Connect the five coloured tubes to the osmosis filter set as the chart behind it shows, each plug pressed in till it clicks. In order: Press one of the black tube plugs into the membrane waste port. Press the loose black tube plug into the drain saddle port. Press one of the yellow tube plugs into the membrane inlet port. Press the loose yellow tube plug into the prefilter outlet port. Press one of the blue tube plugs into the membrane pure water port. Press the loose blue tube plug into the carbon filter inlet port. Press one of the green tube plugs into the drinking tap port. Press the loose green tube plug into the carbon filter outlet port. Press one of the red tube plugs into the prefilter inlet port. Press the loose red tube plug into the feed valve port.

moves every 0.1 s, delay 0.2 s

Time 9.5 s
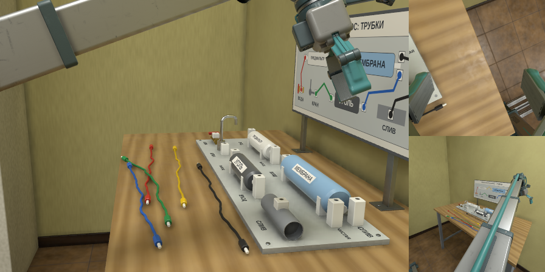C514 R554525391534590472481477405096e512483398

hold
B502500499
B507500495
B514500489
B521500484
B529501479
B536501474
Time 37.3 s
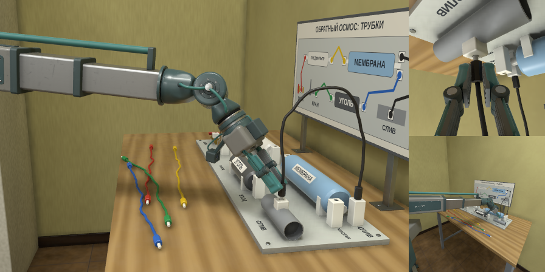C514 R537575438557577471551495586013e480529458

R500513500
hold
R500504500
R500499500
R500498500
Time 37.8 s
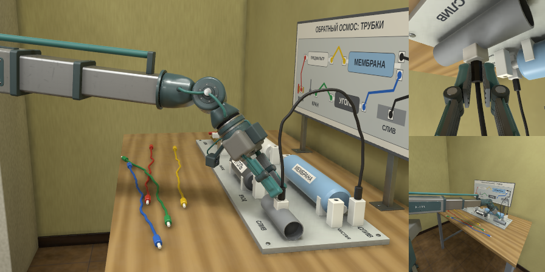C514 R537577438558576470551495586013e479531458

hold
R500498500
hold
hold
R500498500500500500511
hold
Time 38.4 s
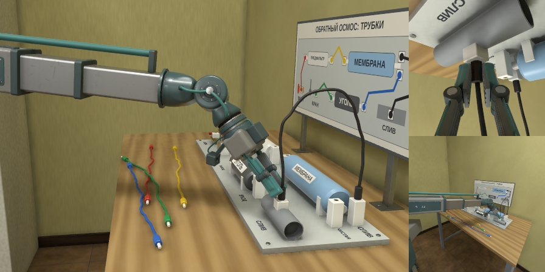C514 R537577438556577471551495586013e480530458

hold
hold
hold
hold
R494490506501501501500
R487479513502502504500
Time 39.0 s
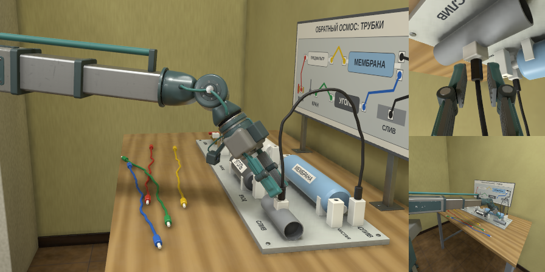C514 R537576438556577471551495586024e480530458

R478471526503505507503
R472469537505507510500
R470476549507509512500
R470482558509510514500
R471491564510511515500
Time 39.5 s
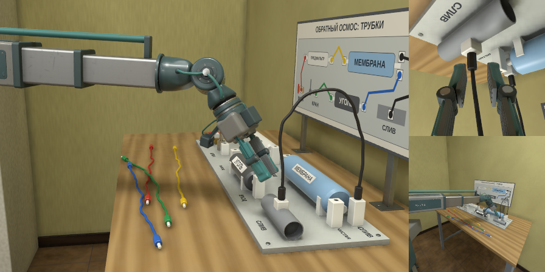C514 R531569444550581471555496584027e477521464

R472497567511511515500
R473502568512511515500
R474503569512511515500
R474504570513512515500
R475505570513512514500
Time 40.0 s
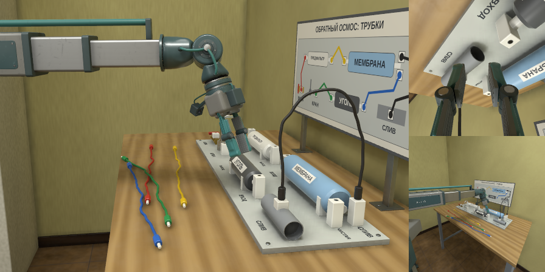C514 R518565472528594478568497573027e478512485

R475505570514512513500
R474506570514512513500
R474505570514512513500
R474506569515512512500
R474506570515512511500
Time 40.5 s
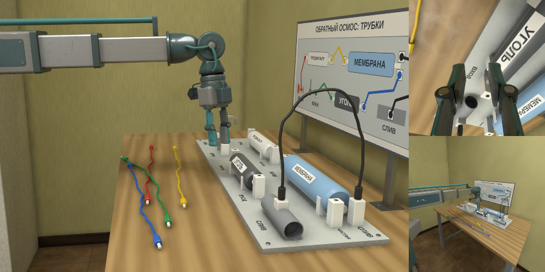C514 R509566497509599491579498562027e479510499

R474506570516512511500
R474507570516512510500
R474507570517512509500
R474508569517512508500
R474508569518512508500
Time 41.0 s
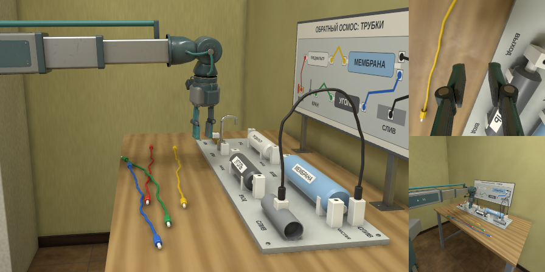C514 R499568525494599511588500548027e477512513

R474510569518512507500
R474512569519513507500
R474513568519513506500
R474514567519513505500
R476517563518512504500
